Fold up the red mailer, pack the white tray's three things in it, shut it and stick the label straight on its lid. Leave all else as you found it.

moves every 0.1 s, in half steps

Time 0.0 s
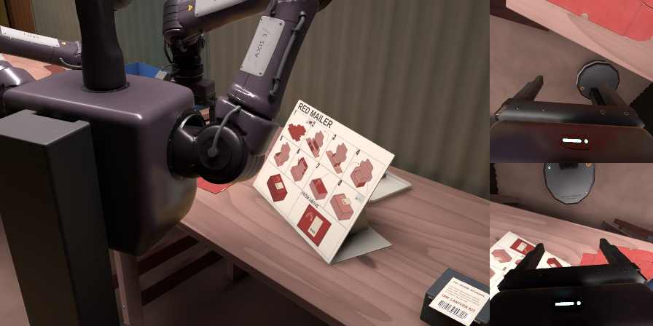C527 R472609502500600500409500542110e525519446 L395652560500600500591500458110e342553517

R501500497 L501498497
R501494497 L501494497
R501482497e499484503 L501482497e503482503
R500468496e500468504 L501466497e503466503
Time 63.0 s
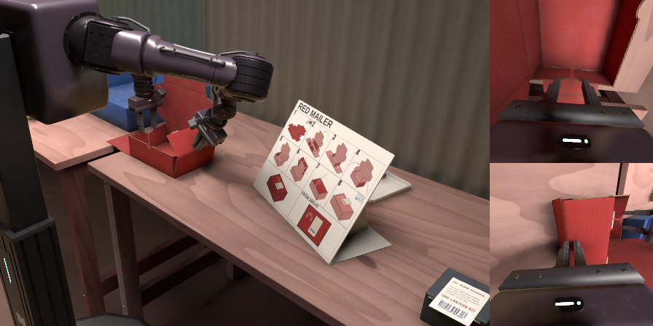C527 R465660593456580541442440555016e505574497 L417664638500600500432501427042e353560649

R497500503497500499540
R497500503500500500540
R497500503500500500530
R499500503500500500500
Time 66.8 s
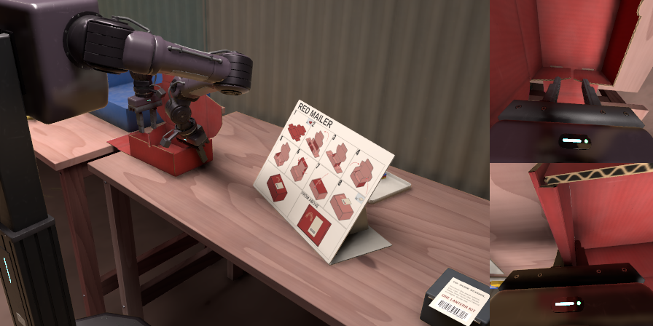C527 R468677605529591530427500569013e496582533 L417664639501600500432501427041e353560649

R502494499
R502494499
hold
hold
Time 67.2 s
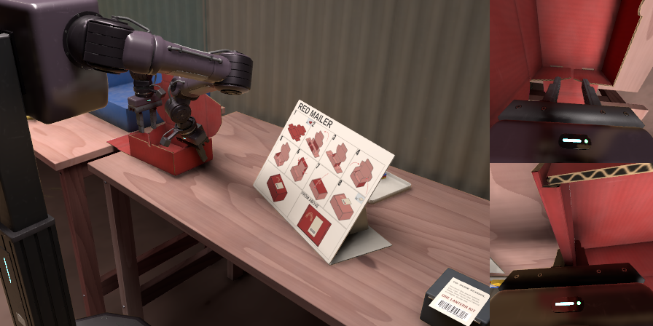C527 R468676605529591530427500569013e496582533 L417664639500600501432501427041e353560649

R502498499502498499495 L498506496
L494484496498498501500
L486474504500486500500
R498496496 L476468510500472500500
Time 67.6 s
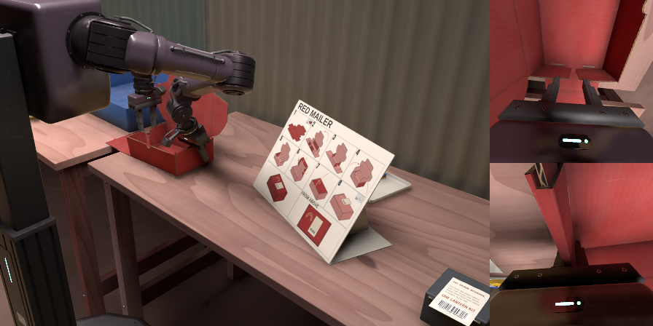C527 R469676606529591531427500568013e496582533 L416661640500600500435500424044e351559649

R498504495 L470476516500466500500
R498514495 L468486523500464500500
R500520496 L467496530500464500500
R502522499 L466502532500464500500
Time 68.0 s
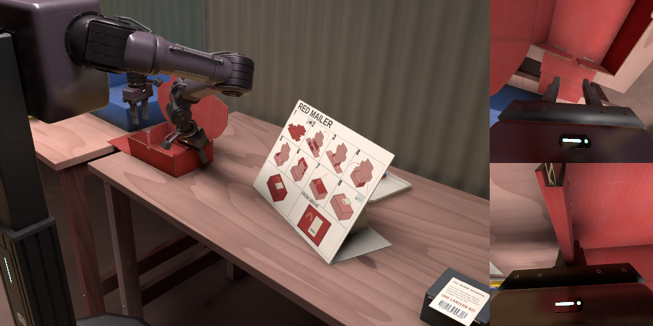C527 R469678605529591531427500568009e496583532 L409658645500600500458500409044e342558649

R501524497500500500496 L466504532501464502500
R501532497500500500508 L466504532501464502500e475500498
R501534497 L467506534500464500500e471500498
L469506533500466500500e471502498
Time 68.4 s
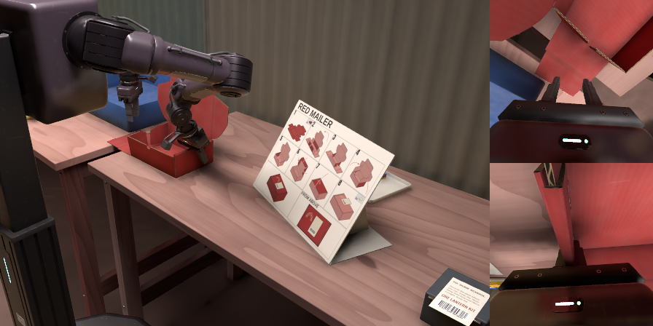C527 R469678605529591531427500568009e496583532 L401659652500600500484500401044e335558649

L478504525500474500500
L489500514500486500500
L497500503500494500500
L500500500
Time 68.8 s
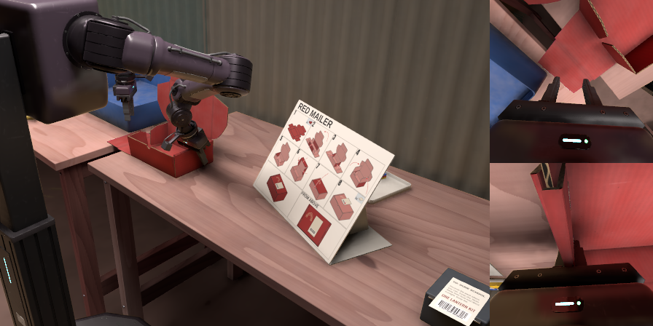C527 R469679605529591531427500568010e496583533 L398659656500600500498500400044e332559648

hold
hold
hold
hold
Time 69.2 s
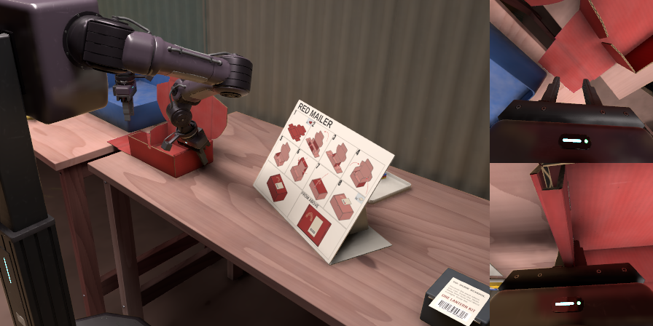C527 R469679605529591531427500568009e496583533 L397659656500600500498500400044e332559648

L503500501
hold
L503500501
hold
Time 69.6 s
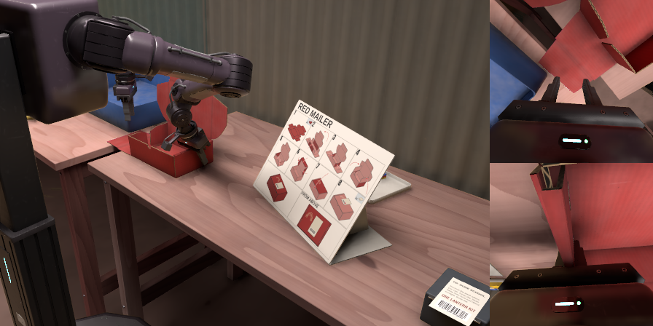C527 R469679605529591531427500568009e496583533 L398659656500600500498500400044e332559648

hold
R504512498 L500488500
R504498498 L499478498
R497496493 L495482489
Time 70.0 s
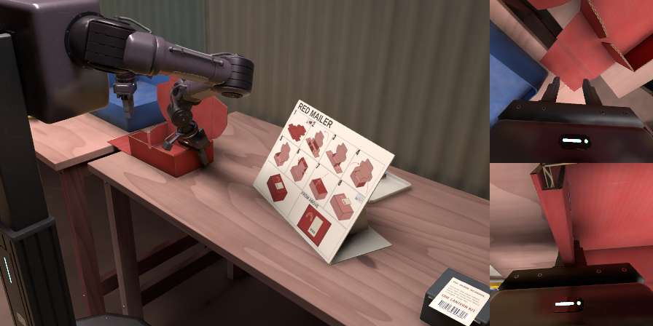C527 R469679606528591531427500568009e496583532 L398657656500600500498500400044e331558648

R488496483 L485492476500498500500
R481496471501496497500e503496497 L475496463500496500500
R477496467e504498494 L468498457500496500500
R479498472500496500500e502500495 L472498462500496500500
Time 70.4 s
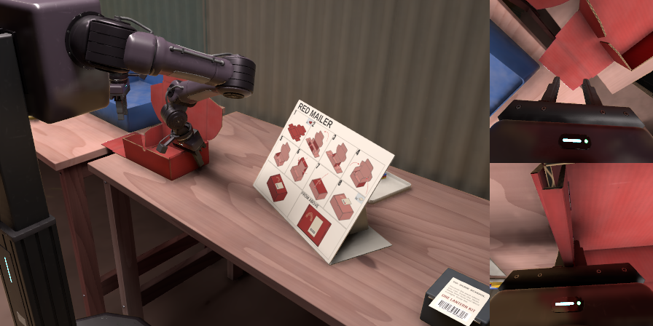C527 R465678600529590532425500567009e497583530 L392656649500600500500500400044e325558647

R485500480 L482500473
R495500489500498500500 L492500486
hold
R501500497
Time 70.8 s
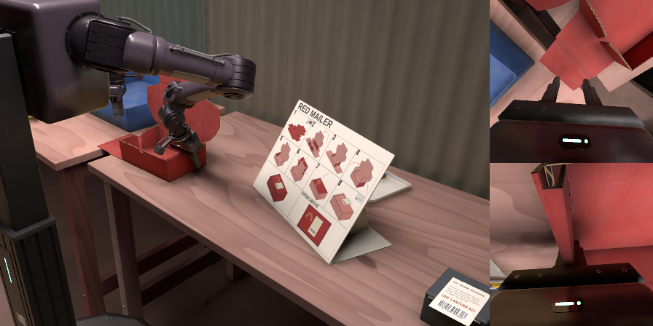C527 R464678598528591532425500566009e497583529 L391656647500600500501500400044e323558646

hold
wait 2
R500500496
R499500494 L498500496
R499500494 L498500495
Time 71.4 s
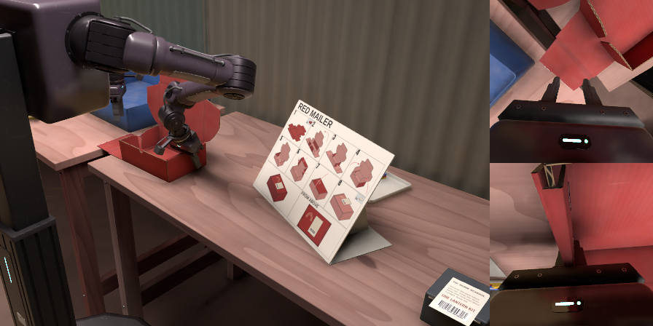C527 R464679598528591532425500566009e497583529 L390656646500600500501500400044e323558646

hold
hold
R501498497499500498535 L497500499500496500460
R501500497500500500500 L490512507501484502460
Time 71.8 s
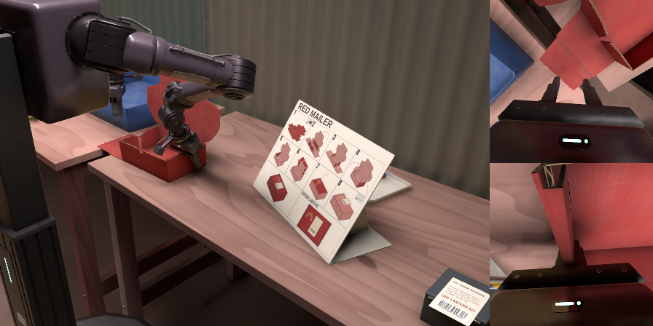C527 R464679598528591532425500566010e497583529 L390657647500600500504500400044e322558646

R500494496 L482524514503470501460
R500472489495500504500 L479528516502464499460
R494442485491500508500 L477530517499464498500
R483420477482498514500e510462507 L477530517500464500500
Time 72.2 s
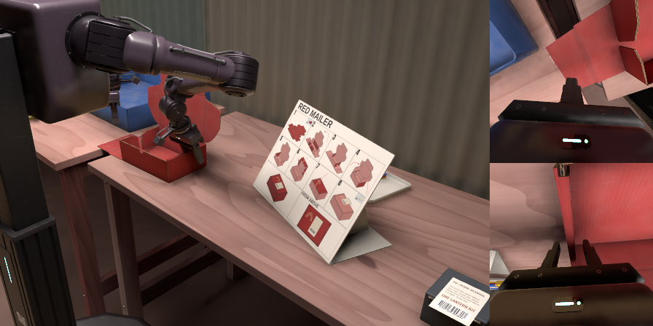C527 R463670595523593527424500566044e498581528 L385663651500600500530500405000e319561645

R475412472476496519500e508444518 L477528517500464500500
R469434483478488519500e504442524 L477528517502464499500
R465464500482476514500e494460531 L477528517502464499500
R464484512486468513500e489466535 L477530517500464500500
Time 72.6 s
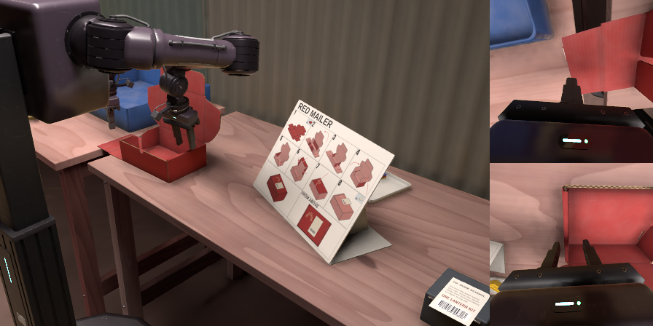C527 R456658594509599514417499555044e499570532 L380670655500600500555500417000e317563644

R466494517490466511500e487474534 L479530518500464500500
R468496521491464510500 L480532515500466500500
R469498518491464508500 L481534513502468499500
R472500515492464508500 L491532504502478499500
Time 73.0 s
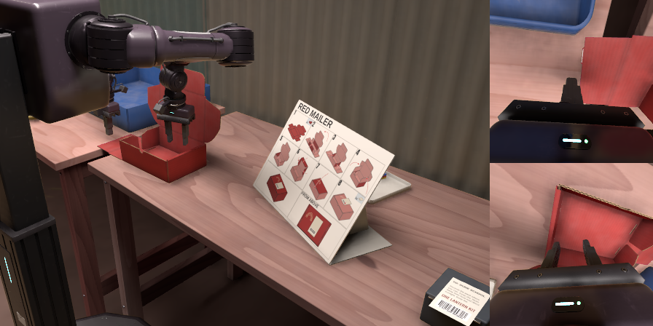C527 R449658598499600508405496531044e496567539 L376678659500600500574500433000e316566643

R474504511496464506500 L500524496
R480508509500464504500 L504512494
R485512506503464503500
R489514505505464502500
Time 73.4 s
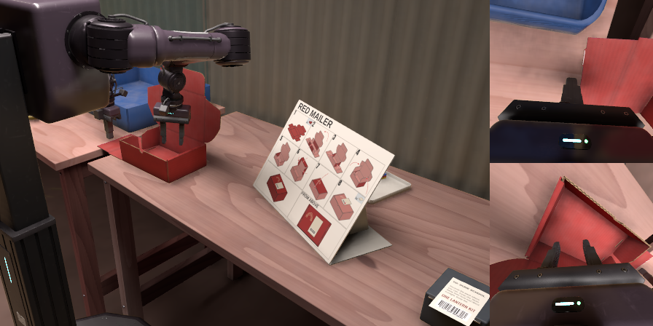C527 R444660601494600507400493503044e494567543 L376681658500600500575500434000e317568644

R489514505506464499500e495496509
R490514502506464499500e496500506
R490514502506464499500e498510501
R490516502507464501500
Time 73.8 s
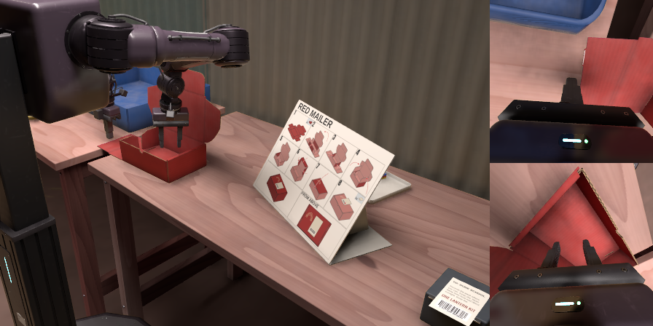C527 R442663602491599509403494475044e494568544 L376680658500600500575500434000e317568644

R490518502507464501500
R492520501506464499500
R492522501506464499500
R493526499506464499500
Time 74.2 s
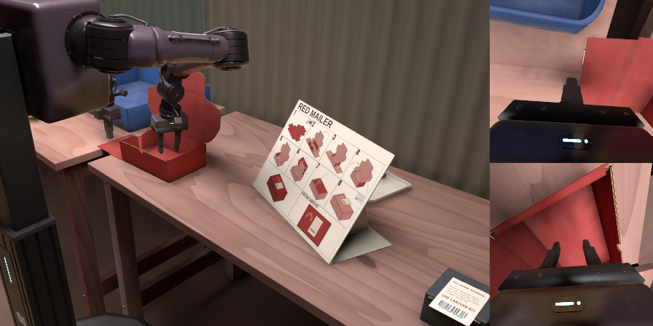C527 R440669603488599511414496449044e493570544 L376680658500600501575500434000e317568644

R494532496509464500500
R498538496509464500500
R500542496509466500500
R498540496506474499500
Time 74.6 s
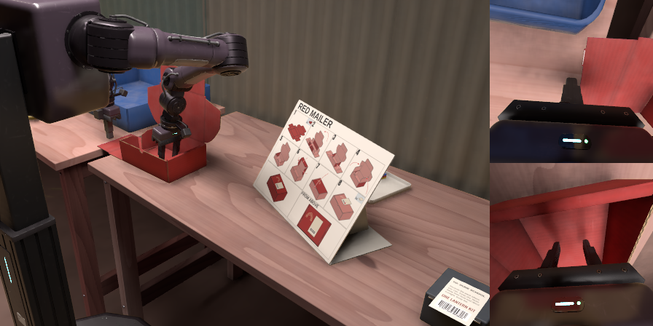C527 R440677603485598513431499428044e493573544 L376680658500600501575500434000e317568644

R498534496504484498500e492510508
R498528496e492510508
R499522498e495512504 Le512496503
R501518497e495512502
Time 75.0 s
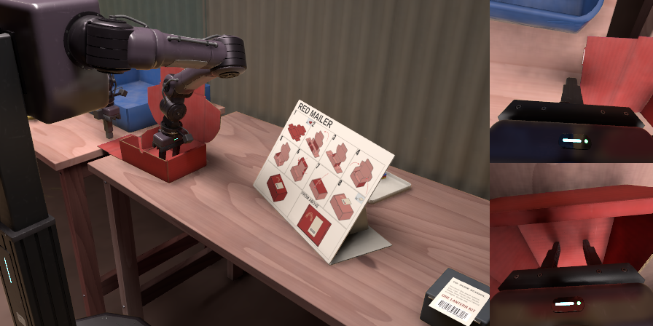C527 R439681603485598514434500425044e491574545 L376680658500600501575500434000e318567644

R501518497500500500500e496510502
hold
hold
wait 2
L503498501
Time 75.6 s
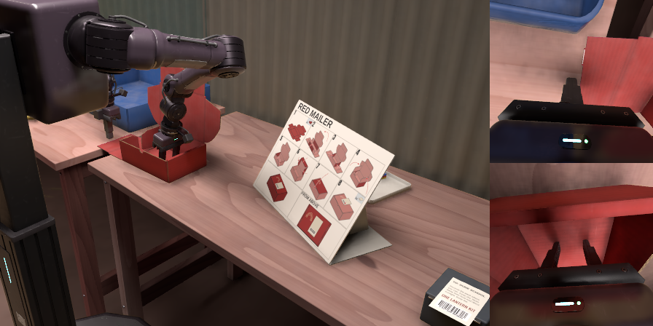C527 R439681603485598513434500425044e491574545 L376680658500600501575500434000e318567644

hold
hold
hold
L507504497498500501500
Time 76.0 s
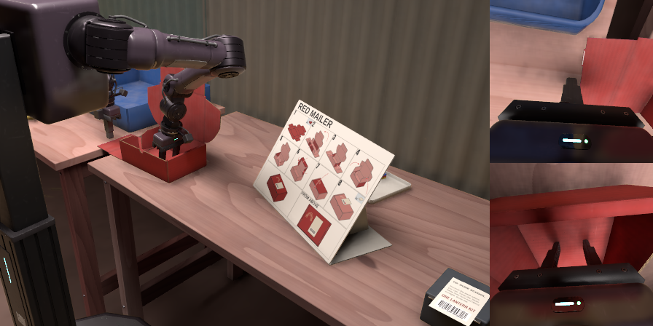C527 R439681603485598513434500425044e491574545 L376680658500600500575500434000e318567644

L515510494
L517508488
L516502486
L509496492
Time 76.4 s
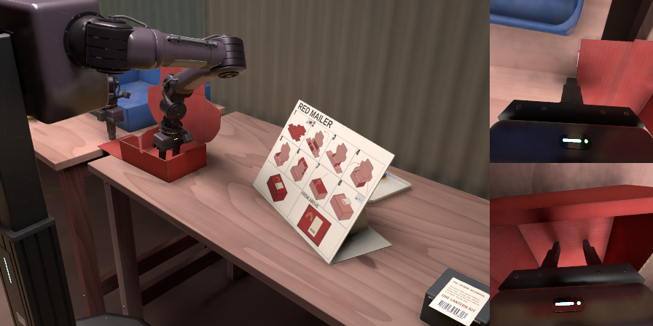C527 R439681603485598513434500425044e491574545 L379682657499600500576501434000e321568645

L509490492
L509480492
L510472489
L514462487
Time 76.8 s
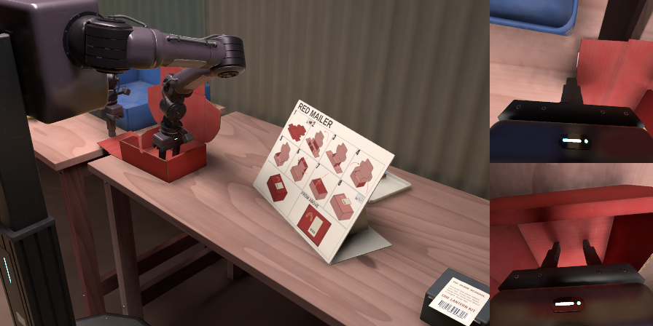C527 R439681603485598513434500425044e491574545 L379677657499600501576501434000e320567645

L517456484
L520454480
L523456479
L526460475
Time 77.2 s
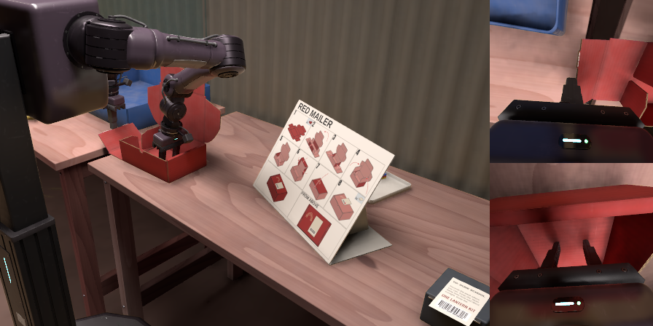C527 R439681603485598513434500425044e491574545 L383668654499600500575501434000e319564645

L525468478
L503498497
L481528517
L471546524e495504498
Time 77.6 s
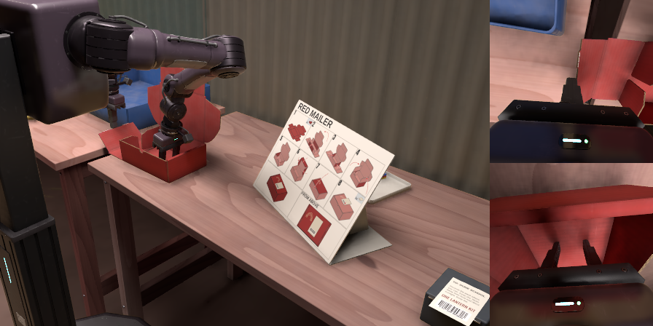C527 R439681603485598513434500425044e491574545 L382669655499600500575500434000e319564644

L473552523e502510499
L481554517
L489554509
L499534498
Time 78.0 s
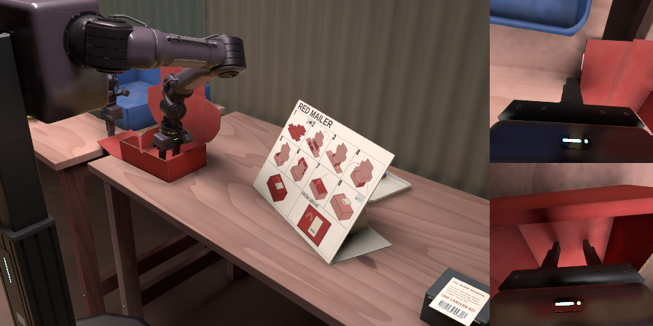C527 R439681603485598513434500425044e491574545 L378681658500600500575500434000e320567645

L509506492
L513482490495500493500
L513470490487500486500
L510468489482500479500
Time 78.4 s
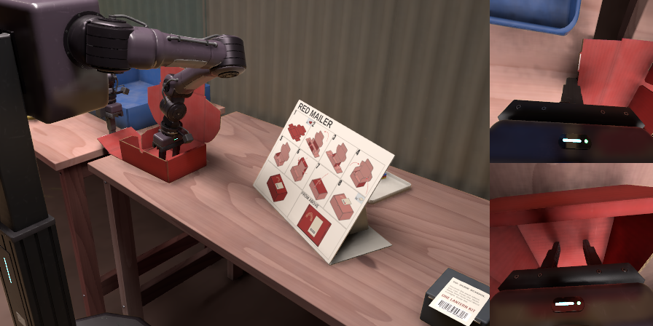C527 R439681603485598513434500425044e491574545 L380677656507600493575490434000e318567644

L510470489479500477500
L514476487478500475500
L516480486478500475500
L518484486478500475500
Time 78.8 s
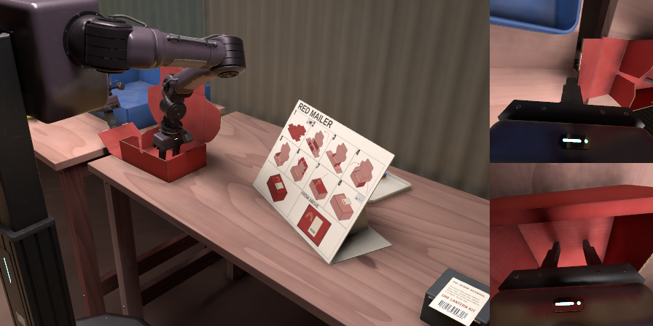C527 R439681603485598513434500425044e491574545 L383672653525594477571466438000e310566641

L519484483477500473500
L521486482477500473500
L521488482478500475500
L519488483476500476500
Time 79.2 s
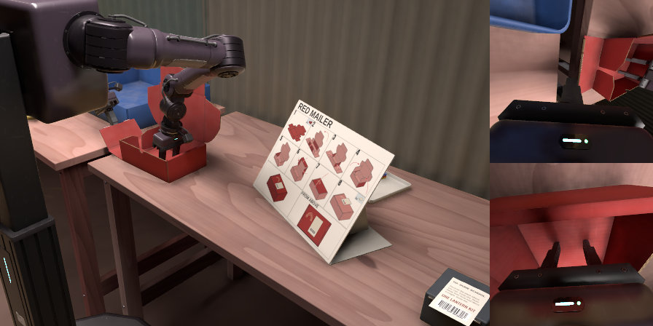C527 R439681603485598513434500425044e491574545 L387669650543582462561442446000e308567639

L519488483476500476500
L519488483477500473500
L519492483480500474500
L517518484487500486500e518516507
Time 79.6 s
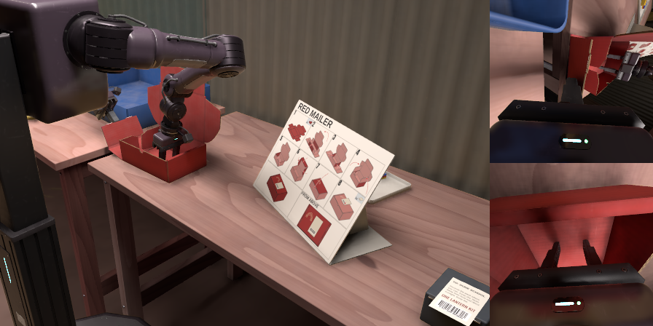C527 R439681603485598513434500425044e491574545 L390668647557565450549424457000e308570639

L515544485e530520513
L516556486
L515552485
L515518485503500503500
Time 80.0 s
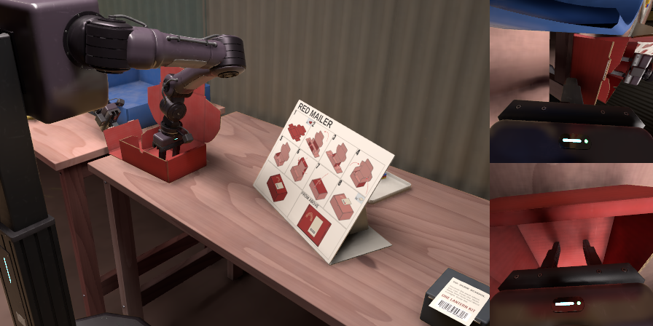C527 R439681603485598513434500425044e491574545 L393678645557565449549424458000e314574641

L515480485504500505500
L522460480508500508500
L528454475510500513500
L534454472511500515500
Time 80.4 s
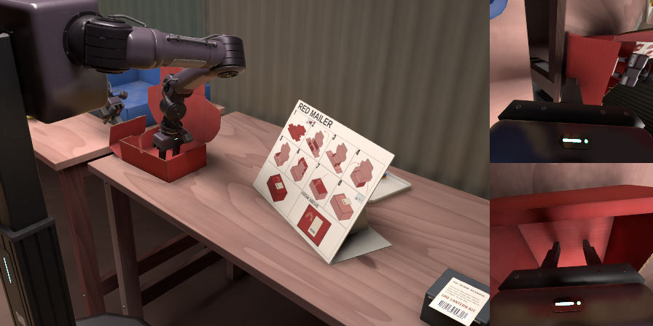C527 R439681603485598513434500425044e491574545 L396670642554570453553429454000e311571640

L536458469513500514500
L542466466513500514500
L542474466512500512500
L536484473509500511500
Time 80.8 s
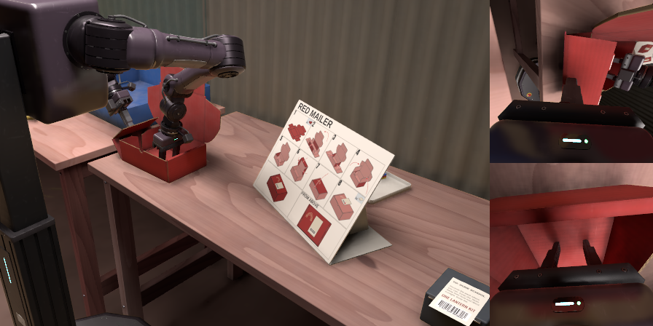C527 R439681603485598513434500425044e491574545 L405662634546579459560439448000e311568641

L527492482508500508500e523494512
L516498491
hold
hold
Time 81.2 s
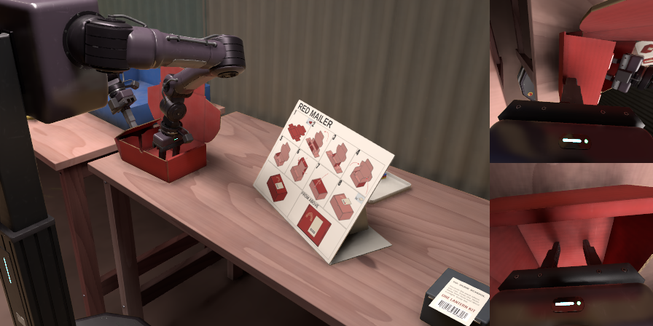C527 R439681603485598513434500425044e491574545 L407661632544581461561441447000e314567642

L502500499500500500500
hold
hold
hold
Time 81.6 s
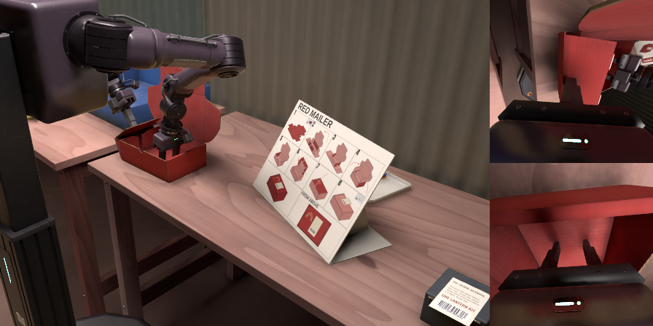C527 R439681603485598513434500425044e491574545 L408660632544581460560441447000e314567642

L502500499500500500500
hold
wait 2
L500502500501500502540
L500502500501500502540
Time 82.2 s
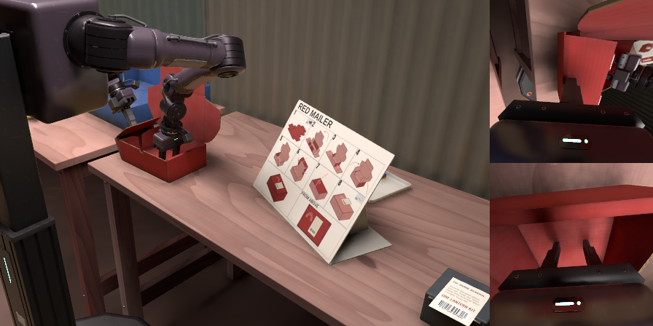C527 R439681603485598513434500425044e491574545 L408660632544580460560440447000e314567642

L500502500501500502540
L500502500503500501540
L500502500503498501540
L500500500500498500540
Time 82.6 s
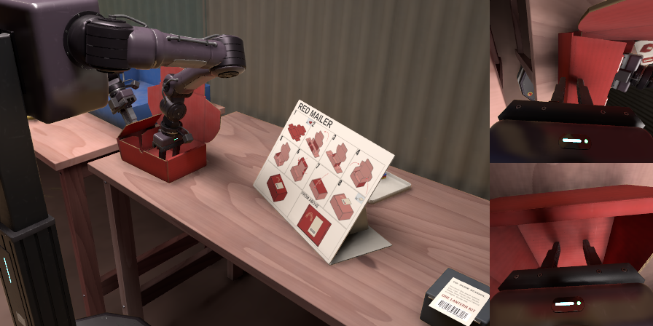C527 R439681603485598513434500425044e491574545 L408661632544581461561441447029e313567642

L502500499500500500539
L502500499
hold
hold
hold
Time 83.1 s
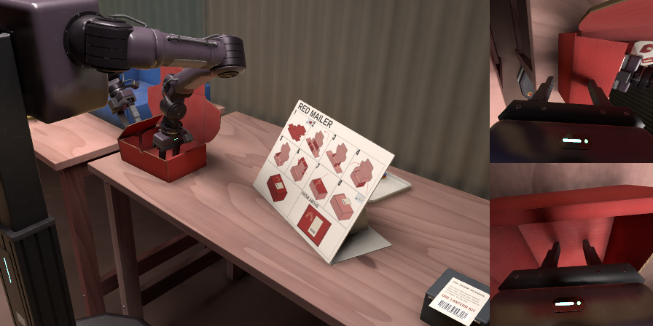C527 R439681603485598513434500425044e491574545 L408661632544581460561441447068e313567642

L510502493508500509500
L523506483520500522500
L533508477525500526500
L537506475525500528500
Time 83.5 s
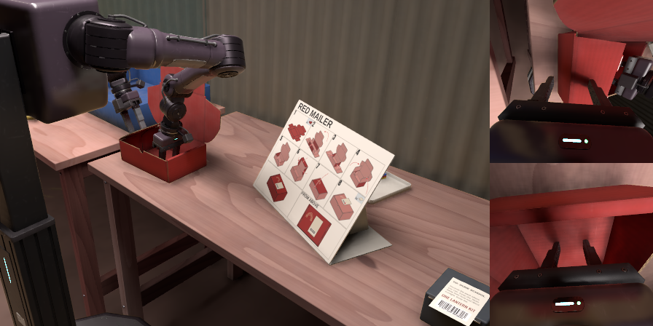C527 R439681603485598513434500425044e491574545 L411662629533590471567456441068e321567645

L533506477527500525500
L525514482529498522500
L515522495533498516500e572502510
L509528511534498509500e557500505
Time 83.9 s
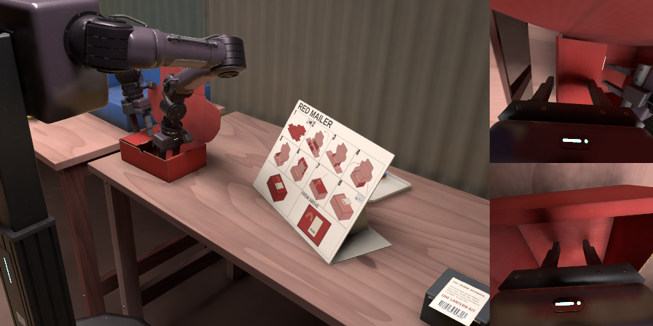C527 R439681603485598513434500425044e491574545 L417664626518598492573481434068e338568649

L506532524536496502500e542506501
L505534531538496496500e530516498
L506538534535496491500
L510544543532496484500
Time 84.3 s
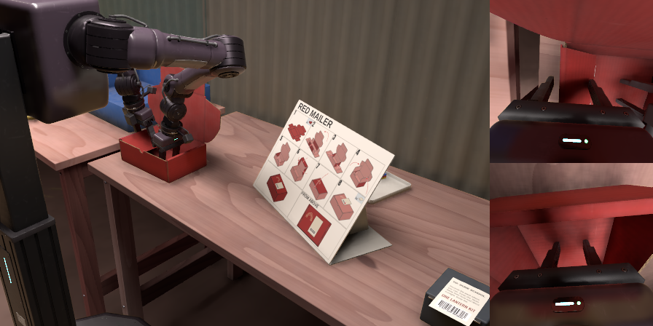C527 R439681603485598514434500425044e491574545 L418672632520596518575497433068e344571649

L507538541526498484500
L503524527517500490500
L501512513508500494500
hold
